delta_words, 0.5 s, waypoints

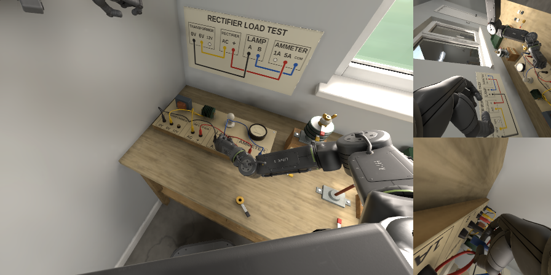R 74 598 430, 10 29 95, -99 2 10, 1, tips 14 28 91, 16 47 93, 6 38 52, -9 36 47, -19 35 42. L -177 152 456, 13 79 60, -99 10 7, 13, tips 14 -21 90, 14 -58 91, 5 -36 62, -8 -34 56, -18 -33 50. Base. Camera 672, 0 81 59, 100 0 0

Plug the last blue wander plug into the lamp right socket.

R right 3 down 16 tipaway 1 tipleft 5 close 1t505526481i506475478m500500500r500500500l500500500 L right 0 open 1t500500500i500499500m500500500r500500500l500500500 B500500500
